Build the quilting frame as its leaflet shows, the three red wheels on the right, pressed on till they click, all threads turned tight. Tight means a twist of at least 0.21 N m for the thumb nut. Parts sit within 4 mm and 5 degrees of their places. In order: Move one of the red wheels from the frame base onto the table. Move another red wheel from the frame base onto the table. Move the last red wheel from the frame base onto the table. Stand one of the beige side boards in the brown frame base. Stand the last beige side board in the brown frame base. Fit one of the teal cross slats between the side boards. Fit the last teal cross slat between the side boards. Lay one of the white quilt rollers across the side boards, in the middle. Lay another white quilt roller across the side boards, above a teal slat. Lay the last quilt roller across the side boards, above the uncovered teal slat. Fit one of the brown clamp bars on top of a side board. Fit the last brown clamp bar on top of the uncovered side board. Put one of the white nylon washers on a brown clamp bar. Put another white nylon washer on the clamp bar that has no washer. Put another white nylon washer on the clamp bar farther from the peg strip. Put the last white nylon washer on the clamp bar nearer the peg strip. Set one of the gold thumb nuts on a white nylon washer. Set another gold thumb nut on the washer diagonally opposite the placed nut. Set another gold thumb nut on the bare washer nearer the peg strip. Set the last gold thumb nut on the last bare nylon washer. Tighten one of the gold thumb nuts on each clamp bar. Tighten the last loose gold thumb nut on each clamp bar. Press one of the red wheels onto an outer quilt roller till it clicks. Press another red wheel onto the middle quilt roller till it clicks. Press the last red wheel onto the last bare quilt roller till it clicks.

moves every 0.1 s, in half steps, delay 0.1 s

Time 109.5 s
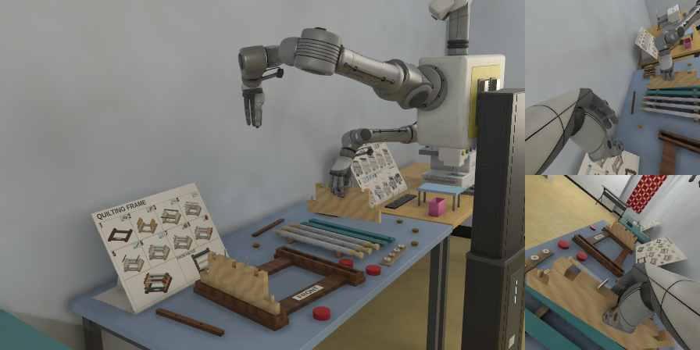C513 R578637756500600500436500423013t516534634i525562636m507564635r489563631e677581789 L494552675501600500508500400032t515473634i525425636m506426635r488425632e536497572

R465504400t501518494
R463506401t501519494
R463504401501502502500t501519494
R463502401501504502500t501519494
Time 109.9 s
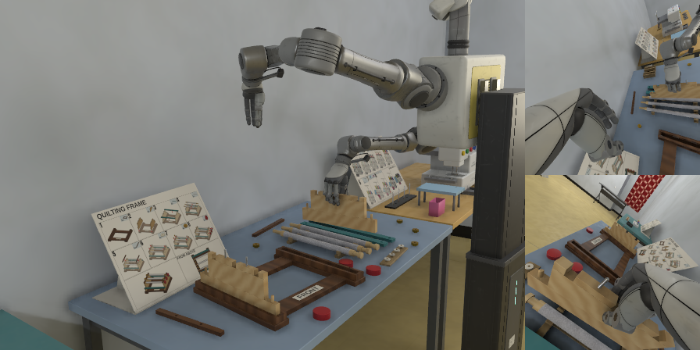C513 R569640733501600500434501425013t516534634i525562636m507564635r489563631e667588780 L494552674500600500508500400032t515473634i525425636m506426635r488425632e536498572

R462502399499504503500t501518494
R460502400t501518494m499498500
R460498400501502502500t501518494
R459496402501504502500t501519494
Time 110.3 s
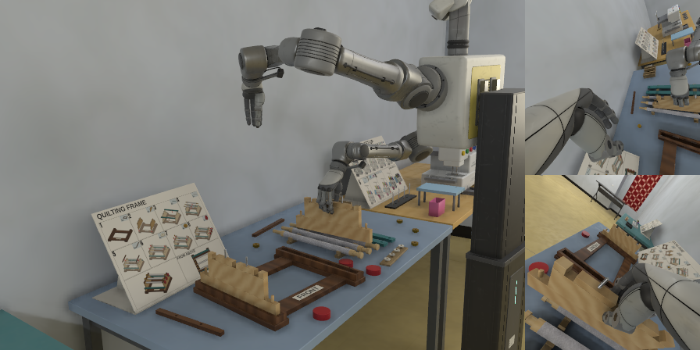C513 R560641712500600500433500426013t516534634i525562636m507564635r489563631e655594768 L494552674501600500508500400032t515473634i525425636m506426635r488425632e536498572

R459492402t501519494
R459492402500504500500t501518494
R457490403t501518494
R461496412t501518494
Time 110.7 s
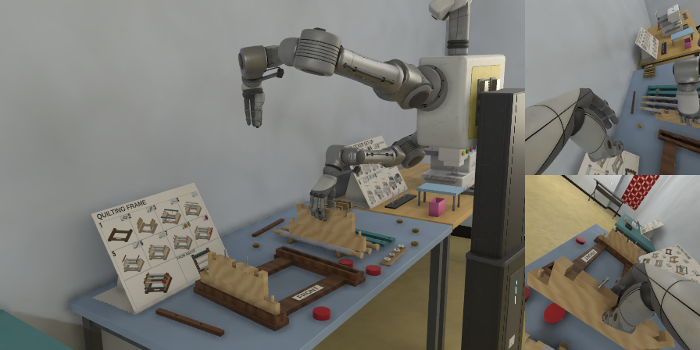C513 R551641691501600500431501428013t516534634i525562636m506564636r489563631e643596753 L494552674501600500509500400032t515473634i525425636m506426635r488425632e536498572

R468504429499502503500t501518494e449480461
R480514452t501518494e457470490
R492524480t501518494e470472506
R502526499t501518494e485482511
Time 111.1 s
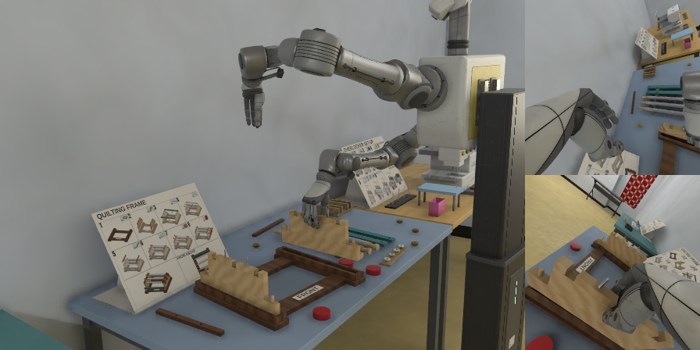C513 R544643675501600500430501429013t516534634i525562636m506564636r489563631e633593744 L494552674501600500509500400032t515473634i525425636m506426635r488425632e535498572

R504514505t501518494e494490507
Rt501518494e496496502
R504496500t501518494
Rt500518494
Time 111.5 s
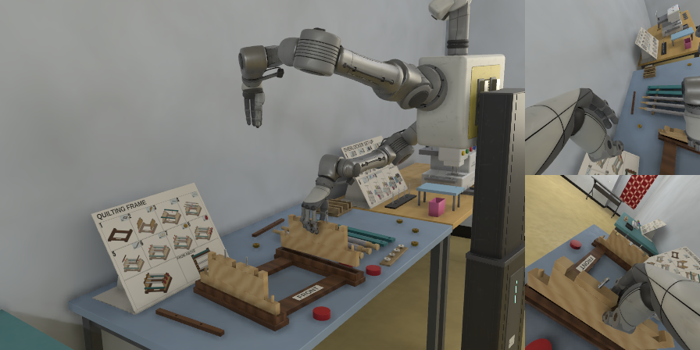C513 R544647675500600500430500429013t516534634i525562636m506564636r489563631e631591745 L494552675500600500508500400032t515473634i525425636m506426635r488425632e536498572

Rt500518495
Rt500518495
R502498499t500518494e494494500
R500500496498500501500t500518494i498487495e490490502
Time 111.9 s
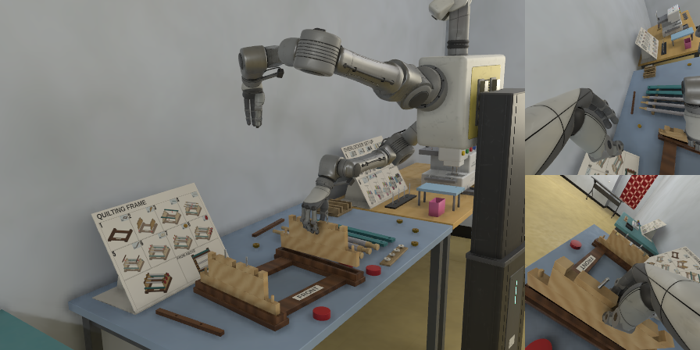C513 R544647675500600500430500429014t516533634i525562636m506564636r489563631e632591746 L494552674501600500509500400032t515473634i525425636m506426635r488425632e536498572

R500504496t500518494e489486505
R501506497499500503500t500518494e490486506
R503510501t500518494e492488506
R501512502501500502500t500518494e491488504
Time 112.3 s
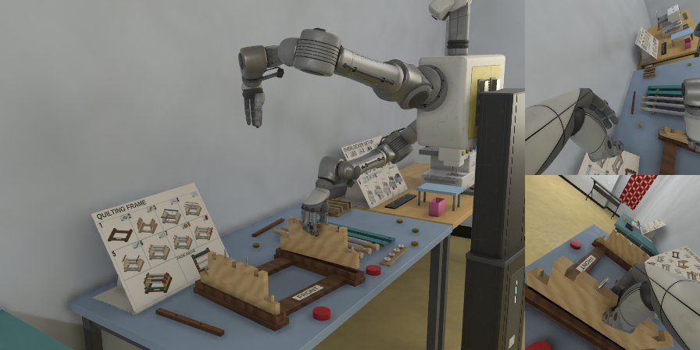C513 R543649674500600499430499429013t516534634i525562636m506564636r489563631e630589747 L494552674501600500508500400032t515473634i525425636m506426635r488425632e536498572

R501510502t500518494e490488502
R503506501502500504500t500518494i498486494e490490502
R506508498502500504500t500518494e492490501
R506512498503500503500t500518494e491492499
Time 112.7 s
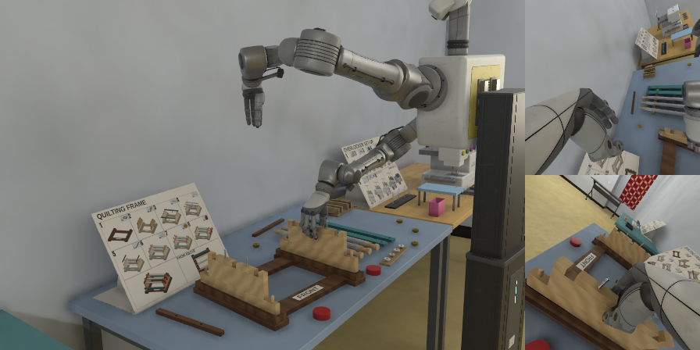C513 R543652675498600500430499429013t516534634i525562636m506564636r489563631e629588748 L494552674501600500508500400032t515473634i525425636m506426635r488425632e536498572

R506512498t500519494e490492498
R506508498501500502500t500519494e491492499
R504502498t500519494e491492499
R504498500t500519494e493494499
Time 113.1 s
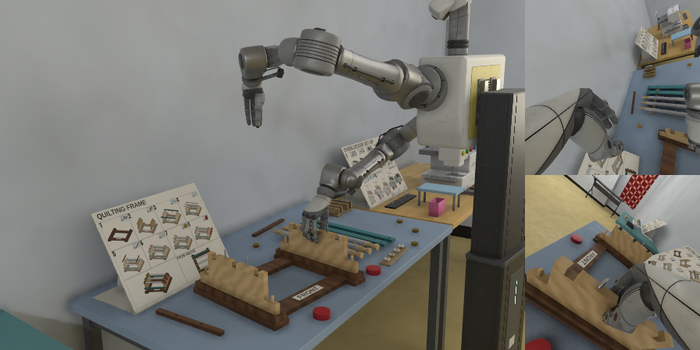C513 R543655674497600501430499429013t516533634i526562635m506564636r489563631e628587748 L494552674500600500508500400032t515473634i525425636m506426635r488425632e536498572

Rt500519494e495496498
Rt500519494
R504498498t500515496i497489496r500498499
Rt500506499i499496499m500499500r500499500e491492499
Rt500499500i501500500m500501500r500501500e486486504
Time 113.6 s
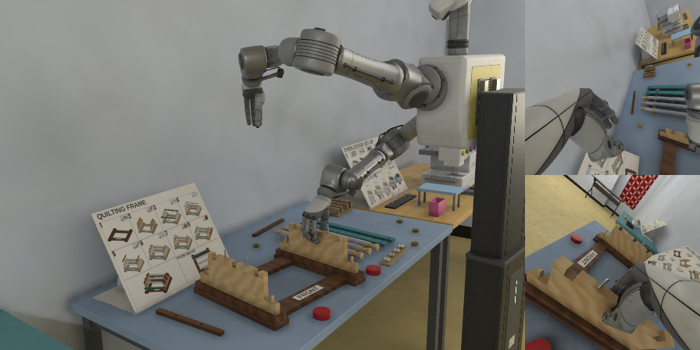C513 R543655674497600501430498429014t516533634i526562635m506564636r489563631e628586748 L494552674501600500508500400032t515473634i525425636m506426635r488425632e536498572

Ri501500500e485484506
R503498501i500501500m500501500r500501500
Rt500500499m500502500r500501500e490488502
Rt500498500i500503500m500503500r500503500
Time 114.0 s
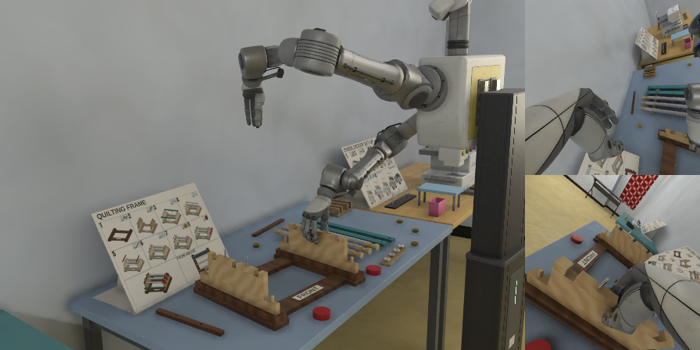C513 R543655674497600501430498429017t515531635i527564636m506565636r489564631e626584749 L494552674501600500508500400032t515473634i525425636m506426635r488425632e536498572

Rt499494500i500508499m500508500r500508500
Rt499494500i499510500m500508500r500509500
Rt500497500i499507500
Rt500501500
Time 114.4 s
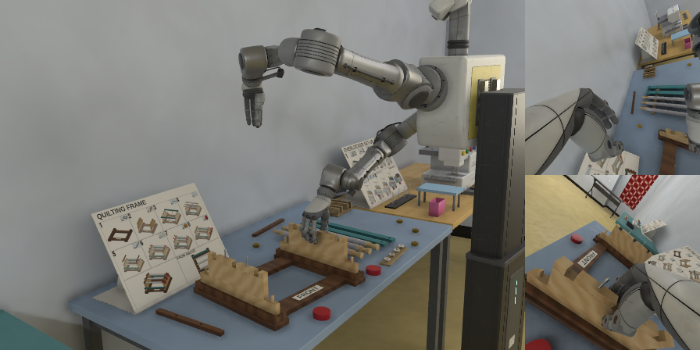C513 R543655674497600501430498429029t515526634i526571635m506572636r489572631e626583750 L494552674500600500508500400032t515473634i525425636m506426635r488425632e536498572

R504482500 Lt499504500i500496500m500496500r500496500
R504464500 Lt499505500i500495500m500495500r500495500
R503444501
R503432501 L504498500
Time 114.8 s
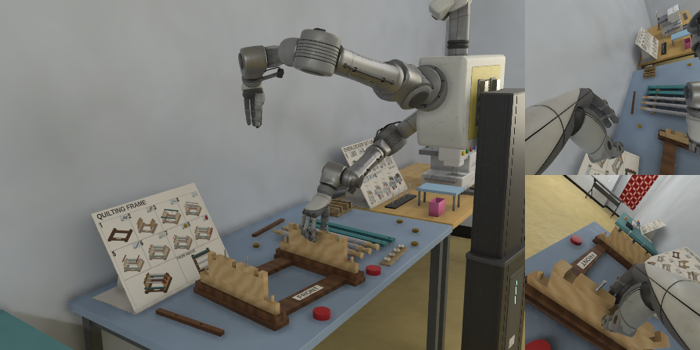C513 R543652674497600501430498429031t515527634i525574636m506574636r489574631e625582751 L494552674501600500508500400038t514476634i525422636m506422635r488422632e536498572

R505422507 L511508506500502500500
R510418518 L520522516500504500500
R518422542 L534544529498508501500
R528426566 L546560544496512502500
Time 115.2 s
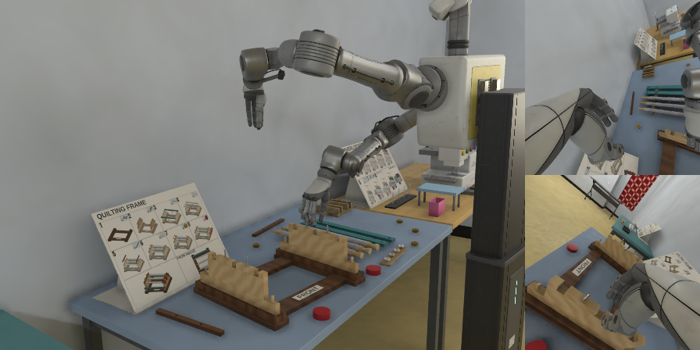C513 R544639675496600501430498429031t515527634i525574636m506574636r489574631e624576757 L495554675501600500508500400042t514478634i525420636m506421635r488420632e535499573

R533434586500504500500e529452579 L555570553496516502500
R537442593501510497500 L558574556498516501500
R538450597501514497500 L562574555498516501500
R542454595499514498500 L562574555498516501500
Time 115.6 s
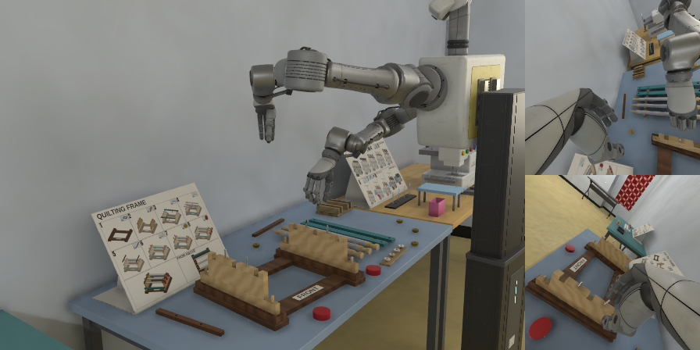C513 R550623692496600501427498431031t515527634i525574636m506574636r489574631e630567773 L505569686500600497497497400042t514478634i525420636m506421635r488420632e528510578

R543458597499516498500 L562572556498516501500
R543460597499516498500 L563570558498516501500
R543460599501516497500 L563570558496516502500
R543462599501516497500 L563570558496516502500
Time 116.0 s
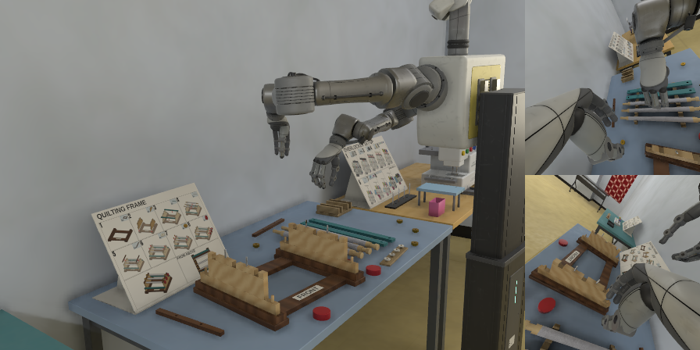C513 R557614712496600501420498440031t515527634i525574636m506574636r489574631e644562788 L518585698500600495485495401042t514478634i525420636m506421635r488420632e521526589

R545462598499516498500 L563570558498516501500
R546462596499516498500e573452550 L563570558498516501500
R548460595499516498500 L565568557498516501500
R548462595501516497500 L565566557499516503500
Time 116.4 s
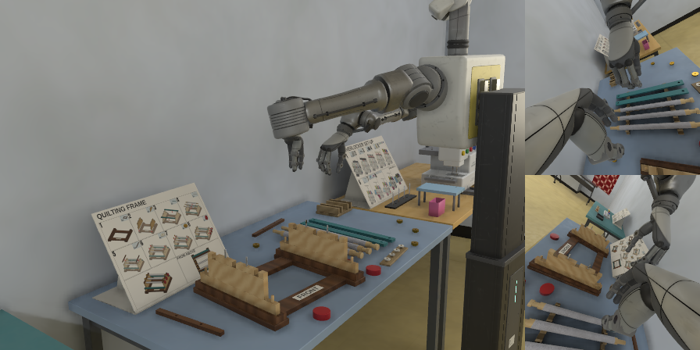C513 R566606733497600501414498449031t515527634i525574636m506574636r489574631e659554799 L530600710499600493474493404042t514478634i525420636m506421635r488420632e518543603

R551462596501516497500 L566568559497516503500
R551462596499518498500 L566568559497516503500
R554460593499518498500 L567566561498516501500
R555460592499516498500 L566564559498516501500
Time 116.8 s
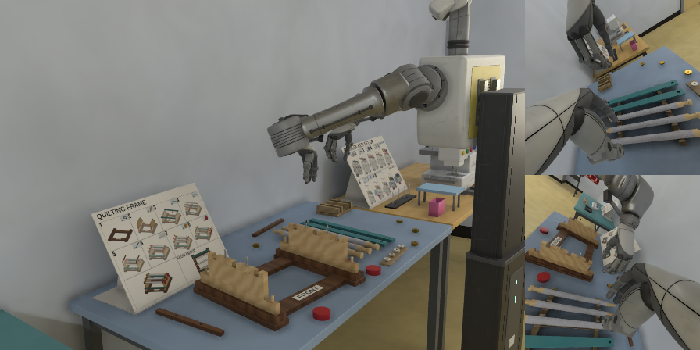C513 R575599750498600502409499459031t515527634i525574636m506574636r489574631e677544806 L541613721497600491464490407042t514478634i525420636m506421635r488420632e519558619

R557458589500516500500 L566564559499516503500
R556460587500516500500 L564564560499516503500
R559458584501516497500 L564564560499516503500
R561458583501516497500e573434498 L564564560499516503500
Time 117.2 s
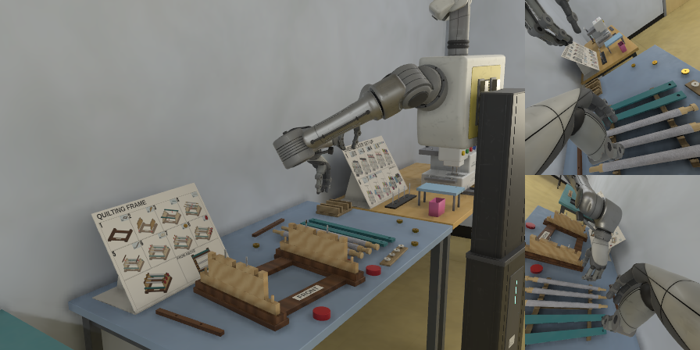C513 R587590772498600501404499471031t515527634i525574636m506574636r489574631e695533809 L556629736495599489452487413042t514478634i525420636m506421635r488420632e524569636

R562456581499516498500e575438493 L563566558501514502500e538536582
R563454580499516498500e573444487 L565566557501514502500e545530581
R566452576499516498500 L563564558499516503500e551528581
R570454575499516498500 L563566558499516503500e556530583
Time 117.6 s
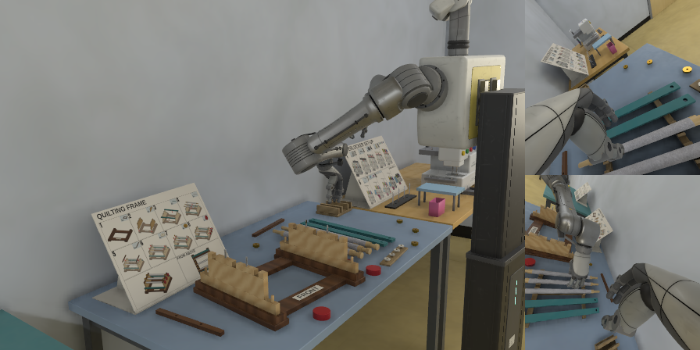C513 R600581790499600501402499483031t515527634i525574636m506574636r489574631e712521808 L569643749492599488443485419042t514478634i525420636m506421635r488420632e532577653

R570454570500516500500 L561568557499516503500
R571450568500516500500 L560568555501516502500
R574450564499516498500 L556568551501512502500
R577448559499516498500 L545568542
